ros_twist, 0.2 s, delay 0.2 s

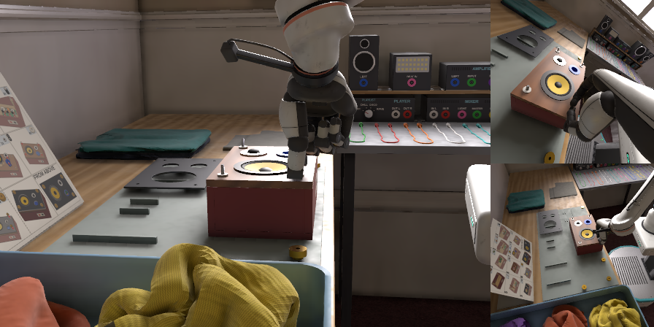R 452 91 107, 8 -3 -100, 7 -100 3, 3, tips 24 47 155, 26 80 158, 9 64 89, -14 61 80, -31 59 72. Base. Camera 257 999 347, 29 -93 -23, -96 -29 -2

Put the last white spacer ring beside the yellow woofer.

twist: {linear: {x: 0.001, y: -0.001, z: 0.010}, angular: {x: 0.00, y: 0.00, z: 0.02}}
gripper: {position: 0.012}
thumb: {thumb_x: 0.000, thumb_y: -0.023, thumb_z: 0.000}
index: {index_x: -0.005, index_y: 0.041, index_z: -0.003}
middle: {middle_x: 0.000, middle_y: -0.005, middle_z: 0.035}
ring: {ring_x: 0.002, ring_y: -0.012, ring_z: 0.021}
little: {little_x: -0.002, little_y: -0.009, little_z: 0.016}
cmd_vel: {linear: {x: 0.000, y: 0.000}, angular: {z: 0.00}}
